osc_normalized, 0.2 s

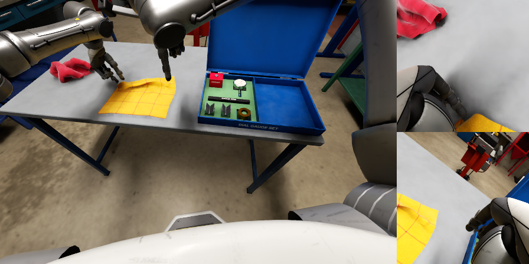R 571 17 1023, 0 0 -100, 97 -25 0, 74, tips 9 -10 133, 17 112 134, 6 47 80, -11 43 72. L 771 272 862, -23 -45 -87, -38 -78 50, 20, tips 14 -25 134, 17 -76 136, 7 -47 80, -11 -44 72. Base. Head -8 54. Camera 129 -9 1271, 58 -8 -81, -14 -99 0

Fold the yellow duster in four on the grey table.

[0.000, 0.000, 0.000, 0.000, 0.000, 0.000, -0.43, 0.000, 0.000, 0.000, 0.000, 0.000, 0.000, 0.000, 0.000, 0.000, 0.000, 0.000, 0.000, 0.002, -0.001, -0.008, 0.000, 0.000, 0.000, 0.63, 0.000, 0.000, 0.000, 0.000, 0.000, 0.000, 0.000, 0.000, 0.000, 0.000, 0.000, 0.000, 0.000, 0.000, 0.000, 0.000, 0.000]
